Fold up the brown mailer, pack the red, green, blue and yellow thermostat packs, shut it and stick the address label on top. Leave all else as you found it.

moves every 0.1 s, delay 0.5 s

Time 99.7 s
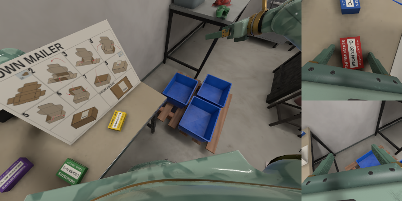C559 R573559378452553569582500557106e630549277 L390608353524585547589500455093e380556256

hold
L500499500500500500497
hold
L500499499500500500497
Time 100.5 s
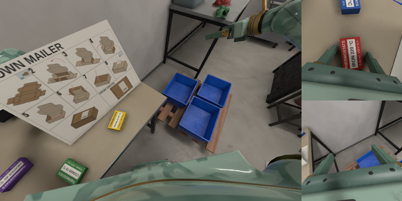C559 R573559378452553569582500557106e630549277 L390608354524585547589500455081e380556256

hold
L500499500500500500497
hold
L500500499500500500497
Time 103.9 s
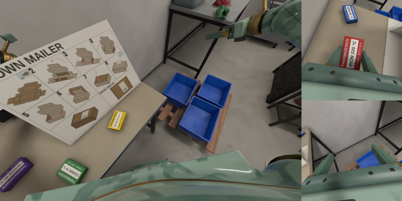C559 R573559378452553569582500557106e631549277 L379589347536575555583501445052e374552247

L528451496498510502500
L529451495498511502500e502478512
L529451496498511502500e504477514
L529450496498511502500e507477517
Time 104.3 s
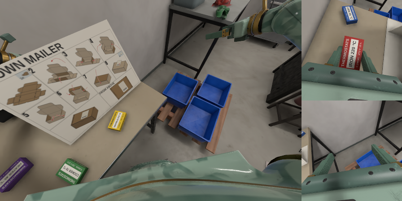C559 R573559378452553569582500557106e630549277 L379589347536575555583500444052e374552247

L529450496498511502500e509476518
L529451495498511502500
R500500499 L529452496498511502500
L529451496498511502500
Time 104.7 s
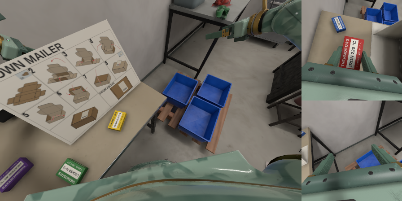C559 R573559378452553570582500557106e630549277 L391568346542578546574501432052e374542252

L529451495498511502500
L527454495499510502500
L517471497500506501500
hold
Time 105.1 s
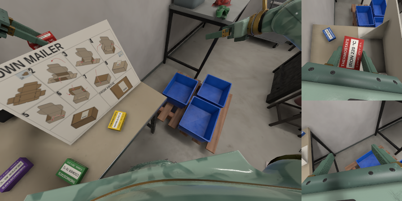C559 R573559378452553569582500557106e630549277 L402550345546580538563501423052e377534258

hold
L499500500500500500500
hold
hold
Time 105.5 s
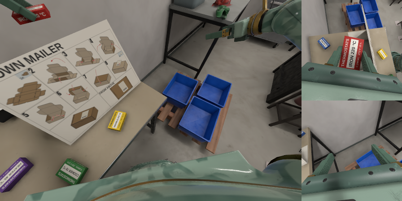C559 R573559378452553570582500557106e630549277 L414530343548583528550500414052e385521266

L500499499
B501498506
L500499499 B503495515
B506491527
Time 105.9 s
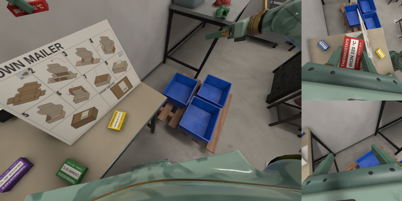C559 R573559378452553569582500557106e631549277 L415528343549583528549500413052e386520267

B509487538
B511483548
B513480556
B515478564
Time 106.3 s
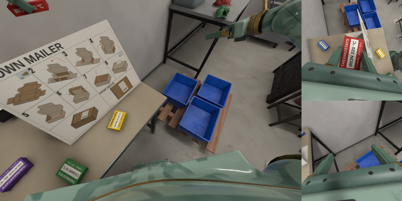C559 R573559378452553570582500557106e630549278 L415528343549583528549500413052e386520266

B517476571
B518475575
B519474578
B519473580
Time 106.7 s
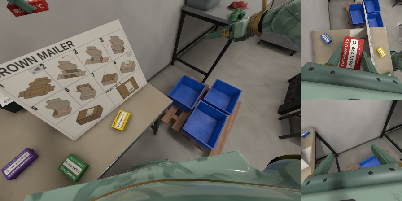C559 R573559378452553569582500557106e630549281 L415528343549583528549500413052e385520265

B519473581
B519474579
B518475575
B517476570
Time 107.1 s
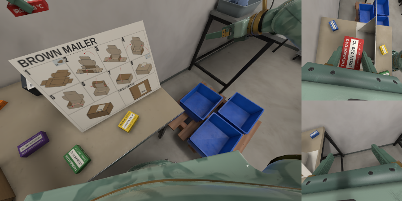C559 R573559378452553569582500557106e629549282 L415528343549583528549500413052e385520264

B515478564
B513481556
B511484547
B509488537
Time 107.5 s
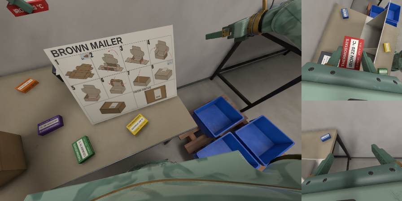C559 R573559378452553569582500557106e629549281 L415528343549583528549500413052e385520265

B506491527
B503495516
hold
hold
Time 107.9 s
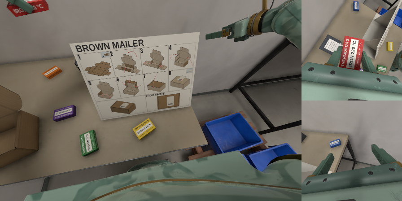C559 R573559378452553569582500557106e630549277 L415528343549583528549500413052e386520267

hold
hold
R483513504497499497500
R466527509493498495500
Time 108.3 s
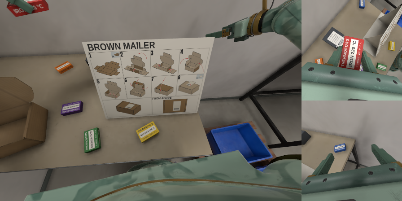C559 R573559378452553569582500557106e630549277 L415528343549583528549500413052e386520267

R457533512491497494500
R458533511491497494500
R459532510492497494500
R459532510492497494500
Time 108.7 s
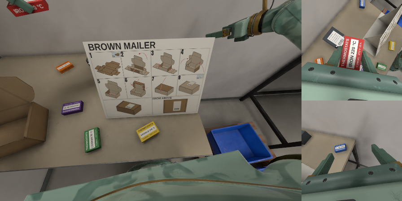C559 R573560378452554569582500557106e629550279 L415528343549583528549500413052e386520267

R458532510492497494500
R461530509492497494500
R476518505
R492505501499500498500
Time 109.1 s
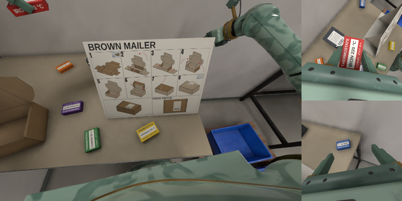C559 R555574383454566560580500561106e616558293 L415528343548583528549500413052e386520267

hold
R501499499500500500500
hold
R499502501500500500503
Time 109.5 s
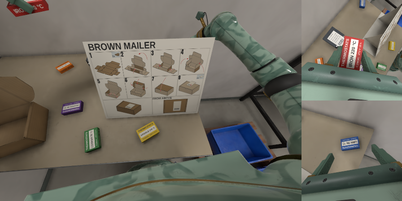C559 R538587386458576549577500564106e602562302 L415528343548583528549500413052e386520267

R495516507
R489532513500499500500
R485538517
R484535518
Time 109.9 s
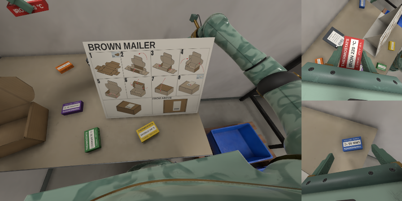C559 R537588387459577549577500564106e602562303 L415528343549583528549500413052e386520267

R487527515
R491518511
R495509506
hold
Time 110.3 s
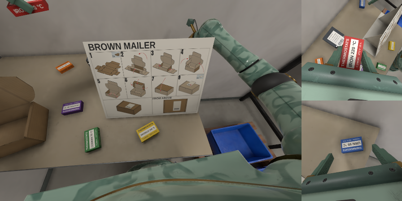C559 R535594390459577549576500564109e598565304 L415528343548583528549500413052e386520267

hold
R500499499500500500497
hold
R500499499500500501497
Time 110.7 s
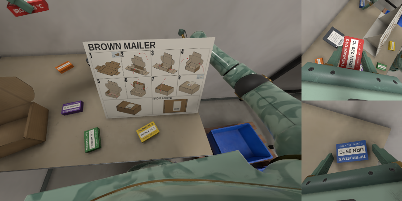C559 R529606396459577549576500565109e588569306 L415528343548583528549500413052e386520267

hold
R501499500500500500497
R500499500
R500499499500500500497
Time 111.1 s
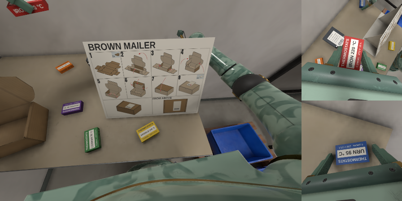C559 R529607397459577549576500565106e587569307 L415528343549583528549500413052e386520267

R500500499
R500500499500500500497
hold
R500499500500500500497
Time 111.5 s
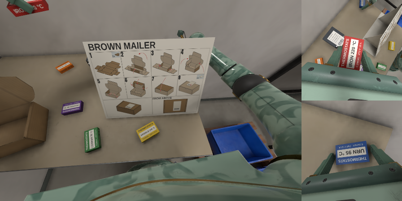C559 R529607397458577549576500565100e587569307 L415528343549583528549500413052e386520267

hold
R500499499501500500497
hold
R501499499500500500497
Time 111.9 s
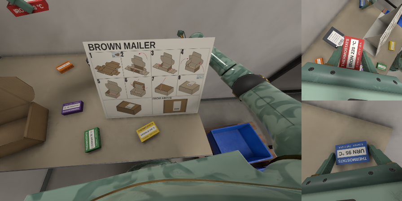C559 R529607397458577549576500565094e587569307 L415528343549583528549500413052e386520267

hold
R500499500500500500497
hold
R500499500500500500497
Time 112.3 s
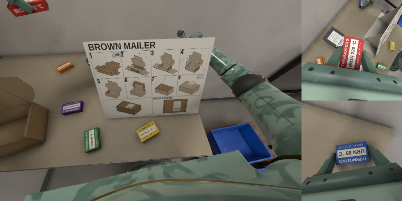C559 R529607397458576549576500565088e587569306 L415528343549583528549500413052e386520267

hold
R500497499500500500497
R503486498500499500497
R508473497501498501497
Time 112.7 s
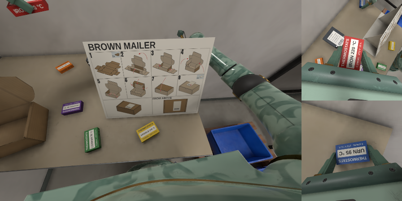C559 R529607397458577549576500565084e587569306 L415528343549583528549500413052e386520267

R520467493502495501500
R530467488502491502497
R530464482501490501500
R522461477499491499500
R510459472495493495500
